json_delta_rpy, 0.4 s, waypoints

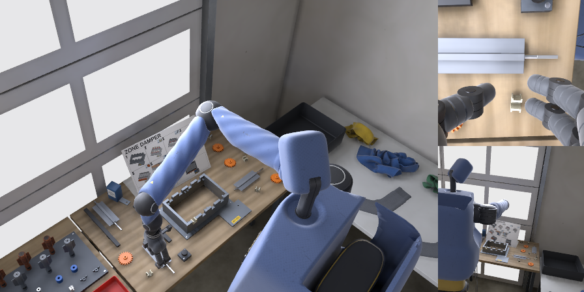R 565 94 87, -1 0 -100, -98 19 1, 35, tips 0 -30 177, 15 28 178, -15 28 178. Base. Camera -164 689 1736, 42 -55 -72, -76 -64 5

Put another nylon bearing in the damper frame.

{"arm": {"position": {"x": -2.2, "y": 46.4, "z": -25.5}, "rotation": {"roll": 0.2, "pitch": -0.4, "yaw": -1.5}, "thumb": {"thumb_x": 0.0, "thumb_y": -0.8, "thumb_z": -0.1}, "index": {"index_x": 0.0, "index_y": 0.9, "index_z": 0.0}, "middle": {"middle_x": 0.0, "middle_y": -0.2, "middle_z": -0.1}}}
